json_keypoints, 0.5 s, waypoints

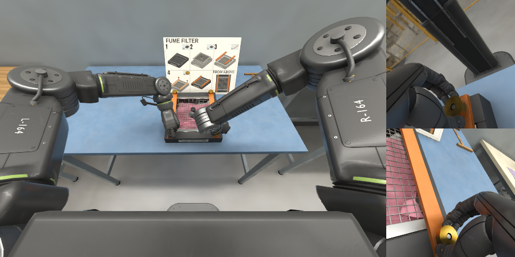R 447 -105 63, 0 1 -100, 65 -76 -1, 21, tips 13 23 104, 20 55 104, 6 57 104, -9 36 47, -18 35 43. L 445 104 63, 0 -1 -100, 93 36 0, 21, tips 12 -23 104, 19 -57 105, 5 -56 104, -9 -36 47, -18 -35 43. Base. Head 0 55. Camera 128 0 553, 57 0 -82, 0 -100 0
{"right": {"points": [447.5, -105.7, 182.5, 433.9, -89.5, 62.7, 460.2, -120.6, 62.4], "thumb": [12.8, 22.6, 104.1], "index": [20.0, 55.2, 104.4], "middle": [6.3, 56.7, 104.1], "ring": [-8.8, 35.7, 46.8], "little": [-18.3, 34.8, 42.7]}, "left": {"points": [444.7, 104.9, 183.2, 464.1, 111.2, 63.2, 426.2, 96.5, 63.2], "thumb": [11.6, -23.0, 104.0], "index": [19.3, -56.8, 105.3], "middle": [4.9, -55.7, 104.4], "ring": [-8.8, -35.8, 46.8], "little": [-18.4, -35.3, 42.7]}, "base": [0.0, 0.0, 0.000], "head": [0.001, 0.960]}

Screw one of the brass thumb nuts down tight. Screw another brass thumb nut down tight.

{"right": {"points": [446.7, -106.8, 182.9, 438.2, -96.8, 62.9, 454.0, -116.9, 62.9], "thumb": [14.9, 48.0, 94.7], "index": [18.1, 45.7, 101.5], "middle": [5.3, 45.5, 100.1], "ring": [-9.0, 35.9, 46.5], "little": [-17.7, 34.1, 43.5]}, "left": {"points": [443.7, 105.3, 183.5, 455.1, 109.4, 63.4, 431.0, 101.1, 63.5], "thumb": [16.8, -43.6, 97.1], "index": [17.9, -43.7, 101.5], "middle": [5.0, -46.5, 100.8], "ring": [-8.5, -35.6, 46.8], "little": [-17.9, -35.0, 42.7]}, "base": [0.1, 0.0, 0.000]}
